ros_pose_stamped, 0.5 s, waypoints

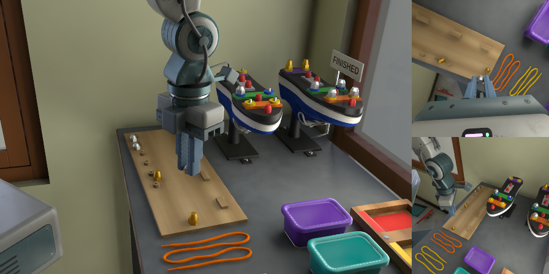R 398 -179 871, 0 0 -100, -18 -98 0, 15. Base. Camera -107 -527 1229, 76 47 -44, 54 -84 3
pose: {position: {x: 0.3985, y: -0.1792, z: 0.8713}, orientation: {x: 0.996, y: -0.089, z: 0.002, w: 0.001}}
gripper: {position: 0.0154}
base: {forward: 0.0000, left: 0.0000, turn_left: 0.000}

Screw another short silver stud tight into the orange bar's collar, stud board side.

pose: {position: {x: 0.5095, y: -0.1944, z: 0.9597}, orientation: {x: 0.981, y: 0.192, z: 0.002, w: 0.004}}
gripper: {position: 0.0004}
base: {forward: 0.0002, left: 0.0000, turn_left: 0.000}
